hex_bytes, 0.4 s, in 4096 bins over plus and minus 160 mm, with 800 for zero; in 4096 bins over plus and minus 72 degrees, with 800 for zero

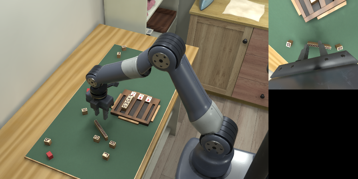R -136 994 864, 0 100 1, 85 0 -53, 35. Base. Camera 1079, 0 70 72, 100 -1 0

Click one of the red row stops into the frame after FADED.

2D56578007FD8038E1AF4800800800
